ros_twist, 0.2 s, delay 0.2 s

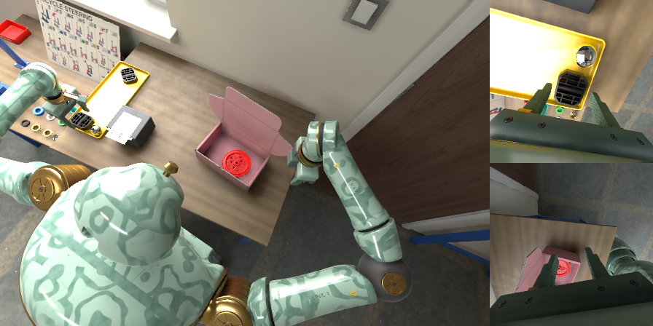R 497 -213 1008, -1 -1 -100, -88 -47 2, 50. L 306 567 826, -1 0 -100, -98 -17 1, 72. Base. Camera 191 -155 1641, 36 12 -93, 53 -84 10

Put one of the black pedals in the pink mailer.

right_twist: {linear: {x: 0.000, y: 0.000, z: 0.000}, angular: {x: 0.00, y: 0.00, z: 0.00}}
right_gripper: {position: 0.050}
left_twist: {linear: {x: 0.041, y: 0.010, z: -0.005}, angular: {x: 0.00, y: 0.00, z: 0.00}}
left_gripper: {position: 0.072}
cmd_vel: {linear: {x: 0.000, y: 0.000}, angular: {z: 0.00}}
